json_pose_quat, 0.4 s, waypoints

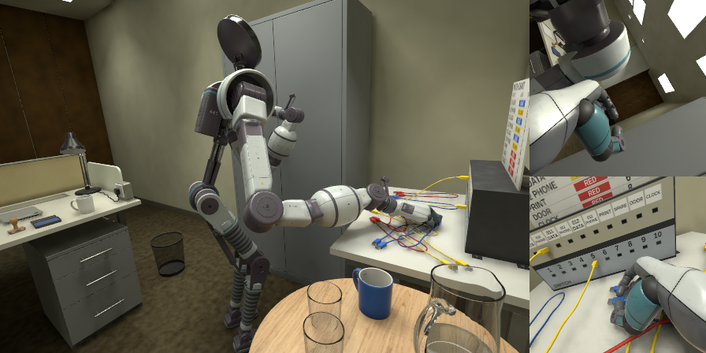R 609 -615 786, 77 12 -63, 21 -98 6, 0, tips 25 44 133, 29 73 136, 9 54 81. L 313 238 1276, 17 97 18, 98 -18 1, 7, tips 24 -39 133, 26 -78 136, 9 -54 93. Base. Camera -336 -1247 1251, 38 89 -24, 91 -40 -7
{"right": {"position": [0.609, -0.615, 0.786], "rotation": [0.017, -0.897, -0.107, -0.429], "gripper": 0.000, "thumb": [0.025, 0.044, 0.133], "index": [0.029, 0.073, 0.136], "middle": [0.009, 0.054, 0.081]}, "left": {"position": [0.313, 0.238, 1.276], "rotation": [0.490, -0.487, -0.415, -0.592], "gripper": 0.007, "thumb": [0.024, -0.039, 0.133], "index": [0.026, -0.078, 0.136], "middle": [0.009, -0.054, 0.093]}, "base": [0.000, 0.000, 0.000]}

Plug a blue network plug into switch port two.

{"right": {"position": [0.613, -0.605, 0.787], "rotation": [0.016, -0.898, -0.097, -0.429], "thumb": [0.027, 0.063, 0.123], "index": [0.031, 0.054, 0.124], "middle": [0.009, 0.055, 0.079]}, "left": {"position": [0.314, 0.237, 1.276], "index": [0.026, -0.077, 0.135], "middle": [0.009, -0.054, 0.092]}}
